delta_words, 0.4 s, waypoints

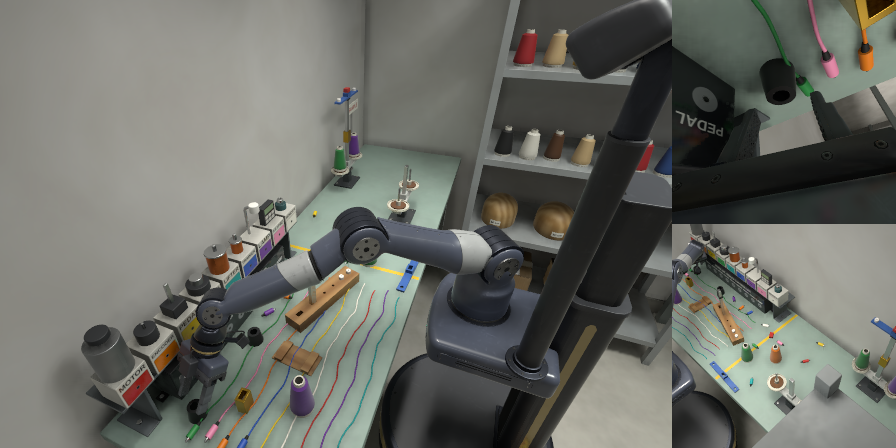R -334 769 443, -31 87 -39, 79 0 -62, 58. Base. Camera 830, -1 57 82, 100 2 0

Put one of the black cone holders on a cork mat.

R down 36 away 1
